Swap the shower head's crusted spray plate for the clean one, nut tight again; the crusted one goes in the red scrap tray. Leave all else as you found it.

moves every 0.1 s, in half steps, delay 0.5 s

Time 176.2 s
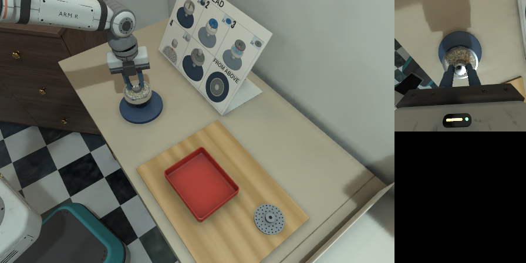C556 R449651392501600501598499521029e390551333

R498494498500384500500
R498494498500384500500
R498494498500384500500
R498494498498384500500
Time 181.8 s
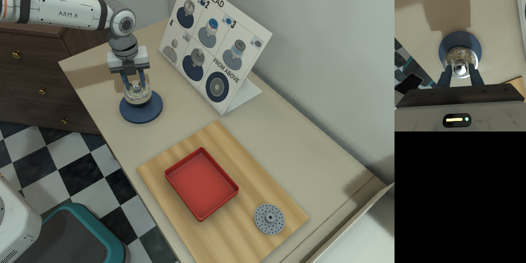C556 R449651392501600501598499521038e390551333

hold
R500498500500452500500
R500496500500406500500
R500496500500386500500
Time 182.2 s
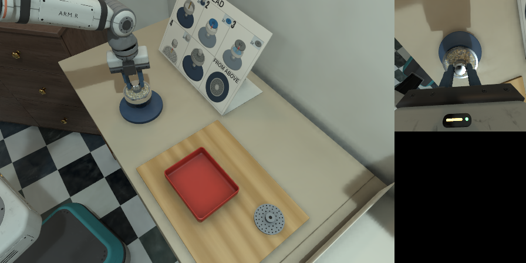C556 R449651392501600501598499521029e390551333

R500494498500384500500
R500494498500384498500
R500494498500384498500
R498494498500384500500
R498494498500382500500
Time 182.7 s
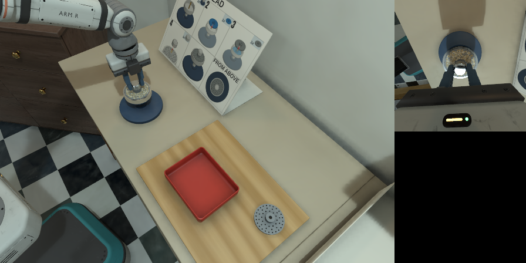C556 R449651392500600501574499567029e390551333

R498494498500382498500
R498494498500384500500
R500494496500384500500
R500494496498384500500
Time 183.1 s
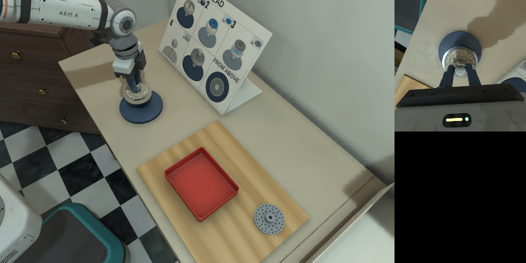C556 R449651393500600501500499600029e390551333

R500494496498384498500
R500494496500382498500
R500494496500382498500
R500494496500384498500
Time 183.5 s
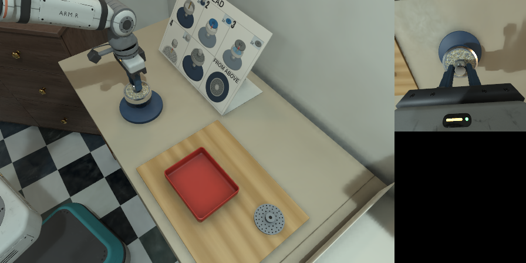C556 R449651393500600501425500567029e390551333

R500494496498384498500
R502494496498384498500
R502494496500384498500
R502494496500384500500
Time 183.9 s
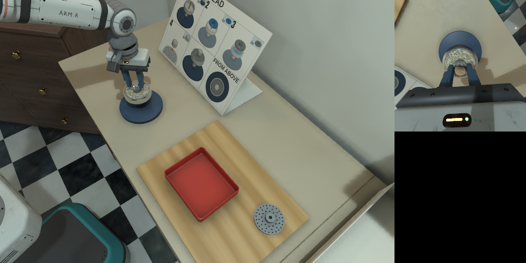C556 R449651393500600501401501489029e390551333

R502494496500382498500
R502494498500382498500
R502494498500384498500
R502494498500392500500
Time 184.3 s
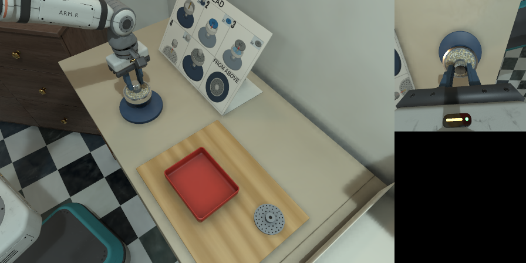C556 R449651393500600501441501419029e390551333

R502494498500430500500
R502494498500472498500
hold
hold
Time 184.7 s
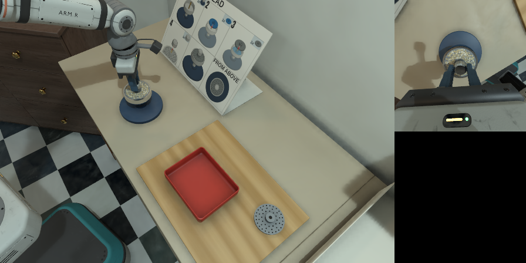C556 R449651393500600501521500402029e390551333

R502496498500500500515
R502498498500508500509
R502498498500548500500
R500500500500590500500
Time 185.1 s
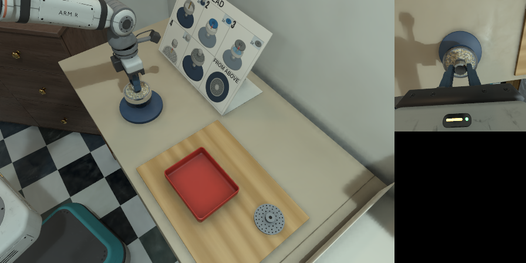C556 R449651393500600500551500414029e390551333

R500500500500612500500
R500500500500616500500
R500500500500616500500
R498500500500616500500
R498500500500618500500
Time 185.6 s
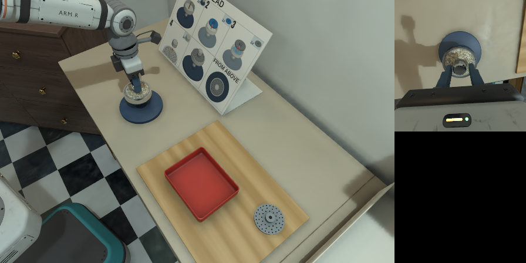C556 R449650392500600501531501405038e390551333

R500498500500618500500
R500500500500616500500
R500500500500616500500
R500500498500616500500
